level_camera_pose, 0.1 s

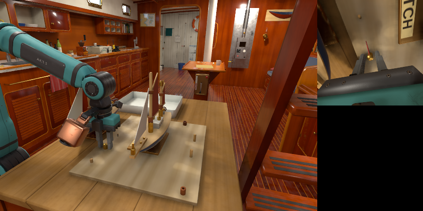R -190 376 592, 0 100 0, 96 0 -28, 29. Base. Camera 1224, 1 35 94, 100 -2 0
R452594398500600500596500472029 B500500500

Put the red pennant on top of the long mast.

R452594398500600500596500472012
